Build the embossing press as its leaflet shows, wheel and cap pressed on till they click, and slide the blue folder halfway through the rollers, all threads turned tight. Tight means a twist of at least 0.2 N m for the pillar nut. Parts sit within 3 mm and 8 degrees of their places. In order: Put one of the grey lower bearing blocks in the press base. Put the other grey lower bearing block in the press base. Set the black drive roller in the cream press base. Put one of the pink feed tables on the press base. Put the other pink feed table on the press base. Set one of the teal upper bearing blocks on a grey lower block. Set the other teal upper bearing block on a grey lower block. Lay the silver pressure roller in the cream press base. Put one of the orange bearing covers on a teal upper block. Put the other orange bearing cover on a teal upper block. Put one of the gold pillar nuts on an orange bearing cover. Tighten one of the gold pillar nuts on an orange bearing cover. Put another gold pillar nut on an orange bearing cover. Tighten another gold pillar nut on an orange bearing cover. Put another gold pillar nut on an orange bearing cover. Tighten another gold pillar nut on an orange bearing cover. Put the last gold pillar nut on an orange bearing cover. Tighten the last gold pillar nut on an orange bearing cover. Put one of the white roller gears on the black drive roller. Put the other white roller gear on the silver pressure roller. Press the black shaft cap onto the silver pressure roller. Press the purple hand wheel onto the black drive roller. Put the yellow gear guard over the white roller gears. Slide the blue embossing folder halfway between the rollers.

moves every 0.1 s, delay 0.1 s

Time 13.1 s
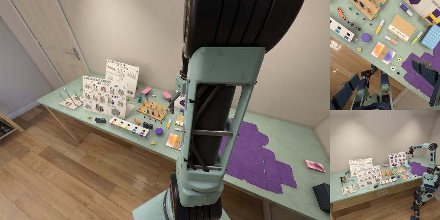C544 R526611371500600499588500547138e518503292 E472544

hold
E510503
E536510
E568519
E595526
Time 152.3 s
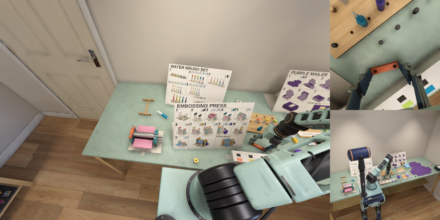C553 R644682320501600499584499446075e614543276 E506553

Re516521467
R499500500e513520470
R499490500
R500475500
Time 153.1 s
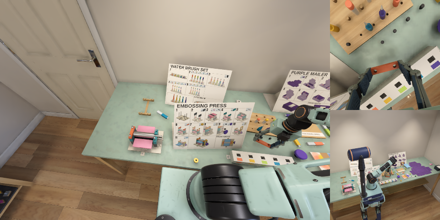C553 R644662320501600501584500446075e612536256 E506553

R491433501499497501500e475468486
R487435503500495501500e473469489
R480436504500493501500e471470490
R472441505499490501500e470472492
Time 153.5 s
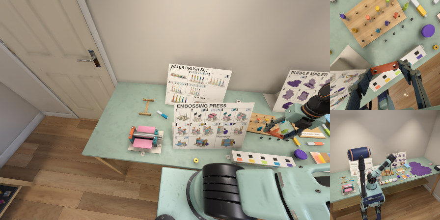C553 R640637321501600501587500451075e603525251 E506553

R461448507499486501500e468474494
R451459509499482501500e469477495
R442476511500479501500e473482497
R436489512500477501500e477486499
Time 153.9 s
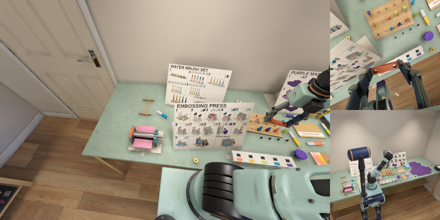C553 R621612324502600500596499473075e586511248 E506553

R433496512499476502500e482489501
R433499512499476502500e487492503
R433500513500476502500e491495504
R432500513500475501500e494497506
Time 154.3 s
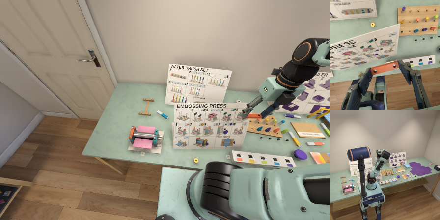C553 R596611329501600500600499504075e579508249 E506553

R431500512500475501500e496498510
R432500512500476502500e497498515
R432500511500475502500
R433500510500475502500
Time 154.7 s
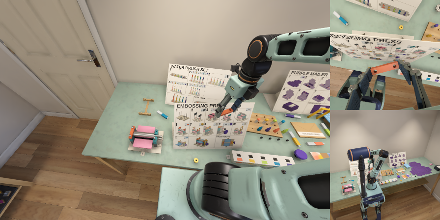C553 R567610334501600500592499540075e576506254 E506553

R432500507501475501500
R431500504501475501500
R431500499500475502500
R431500496500475502500
